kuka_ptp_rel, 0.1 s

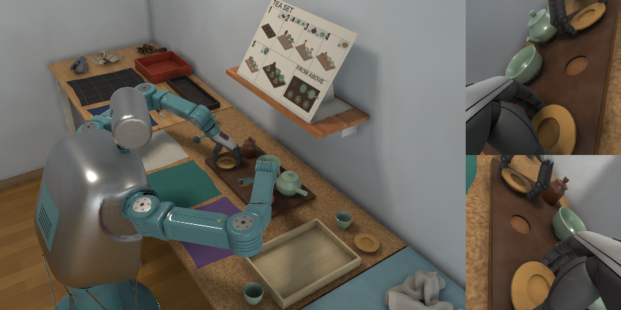R joints 128 59 -100 107 97 -53 0, 606 -213 36, 0 -1 -100, 67 74 0, 71, tips 15 0 125, 21 86 125, 4 86 125. L joints 120 30 -91 104 73 -61 40, 610 29 34, 0 0 -100, -77 64 0, 72, tips 15 -1 124, 21 -89 126, 4 -87 125. Torso joints 58. Base. Camera -155 -1162 1098, 45 67 -59, 84 -55 1

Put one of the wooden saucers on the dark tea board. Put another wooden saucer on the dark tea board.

R: PTP_REL {A1 -0.14, A2 0.04, A3 -0.03, A4 -0.01, A5 -0.08, A6 0.11, A7 -0.06}
R: GRIP(56.6)
L: PTP_REL {A1 -0.14, A2 0.07, A3 -0.06, A4 0.05, A5 -0.16, A6 0.10, A7 0.02}
L: GRIP(56.9)
L: SET_thumb({thumb_x -1.1, thumb_y 0.8, thumb_z -0.1})
